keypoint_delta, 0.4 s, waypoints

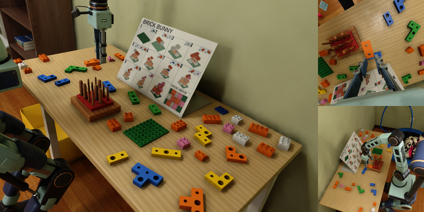R -205 384 955, -1 100 0, -53 0 85, 28. Base. Camera 539, 4 53 85, 100 -7 0

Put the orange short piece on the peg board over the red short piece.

R510507432498500508499500489 B500500500
